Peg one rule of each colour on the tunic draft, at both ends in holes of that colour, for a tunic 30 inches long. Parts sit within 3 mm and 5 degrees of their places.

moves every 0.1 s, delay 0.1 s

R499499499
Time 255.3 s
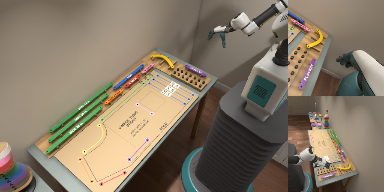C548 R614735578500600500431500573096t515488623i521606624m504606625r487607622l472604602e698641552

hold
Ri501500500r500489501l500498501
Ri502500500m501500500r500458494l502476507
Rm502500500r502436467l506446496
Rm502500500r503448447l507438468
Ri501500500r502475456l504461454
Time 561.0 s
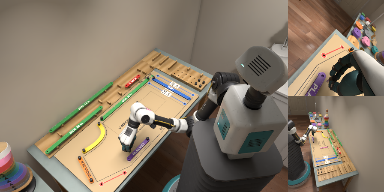C548 R478791418498600497446496416009t515535625i524559625m507558626r490542558l478541553e564771439

B498497523
hold
hold
hold
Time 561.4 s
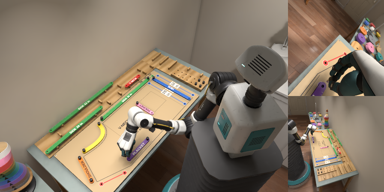C548 R477791412498600497451496413009t515535625i524559625m507558626r490542558l478541553e561771438

hold
hold
R501503500
R501506501
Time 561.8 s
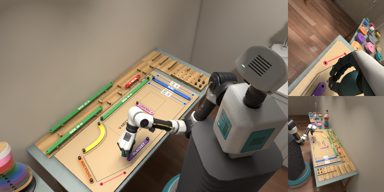C548 R477791412498600497451496413009t515535625i524559625m507558626r490542558l478541553e561771438

R500508501
R500507501
hold
R501501500
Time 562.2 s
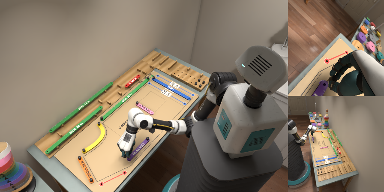C548 R477794413498600497451496413009t515535625i524559625m507558626r490542558l478541553e562771439

hold
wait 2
R500499500
R500501500
R500503500
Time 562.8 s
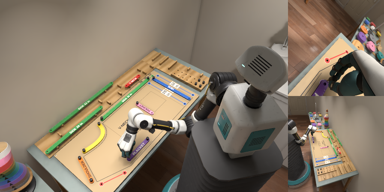C548 R477795413498600497451496413009t515535625i524559625m507558626r490542558l478541553e562771439

R500504500
R500504500
R500503500
R500503500
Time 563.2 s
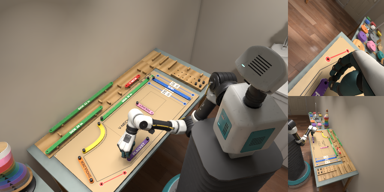C548 R477797413498600497451496413009t515535625i524559625m507558626r490542558l478541553e563771440

R500503500
R500504500
R500504499
R501503498
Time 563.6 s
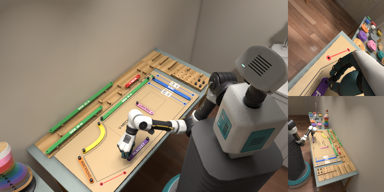C548 R477799414498600497451496413009t515535625i524559625m507558626r490542558l478541553e563771440

R503501497
R503500497
R502501498
R501503499
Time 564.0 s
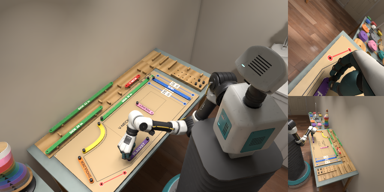C548 R477800413498600497451496413009t515535625i524559625m507558626r490542558l478541553e564771440

R500505499
R500504499
R501504499
R501504499
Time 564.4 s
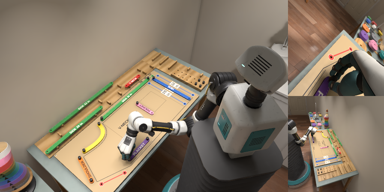C548 R477802413498600497451496413009t515535625i524559625m507558626r490542558l478541553e564771440

R501504498
R501504499
R501504499
R501503499
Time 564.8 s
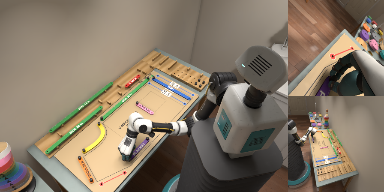C548 R477804413498600497451496413009t515535625i524559625m507558626r490542558l478541553e565772439

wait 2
Rt500504499i500499500m500497499
Rt501500500i500500501m500499500
Rt500498500i500502500m500502500
Rt500496500i500504500m500504500
